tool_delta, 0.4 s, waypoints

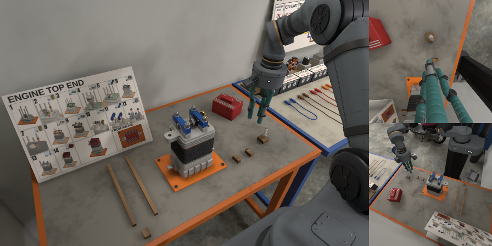R 270 529 671, -1 100 -1, 97 1 -23, 30. Base. Camera 684, 1 65 76, 100 -2 0

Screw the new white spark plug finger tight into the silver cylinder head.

R551557559499501451500 B500500500
